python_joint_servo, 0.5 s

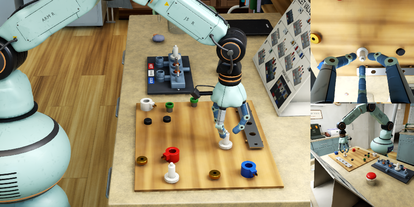R joints 98 51 74 9 56 -73, -104 -614 929, 0 0 -100, 87 -50 0, 33, tips 0 -24 146, 21 12 147, -21 12 147. Torso joints 287. Base. Camera -1285 -414 1697, 87 0 -50, -1 -100 -2
arm.servo_j([1.712, 0.894, 1.292, 0.151, 0.979, -1.280])
arm.gripper.move(0.033)
arm.move_thumb(0.000, -0.024, 0.146)
arm.move_index(0.021, 0.012, 0.147)
arm.move_middle(-0.021, 0.012, 0.147)
torso.move(0.287)
base.move(0.000, 0.000, 0.000)

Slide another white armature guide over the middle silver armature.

arm.servo_j([1.709, 0.921, 1.298, 0.155, 0.944, -1.283])
arm.gripper.move(0.013)
arm.move_thumb(0.000, -0.016, 0.146)
arm.move_index(0.012, 0.006, 0.147)
arm.move_middle(-0.012, 0.007, 0.147)
